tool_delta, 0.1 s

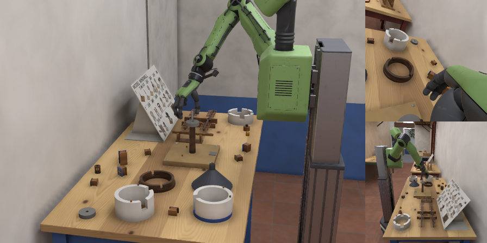R 21 641 1895, 7 99 -9, -81 0 -58, 73, tips 15 3 124, 24 91 126, 6 90 125, -10 40 66. Base. Camera 1643, 0 34 94, 100 0 0

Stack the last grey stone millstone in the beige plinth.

R492500498500501500502t500499500i500500500m500502500r500500500 B500500500
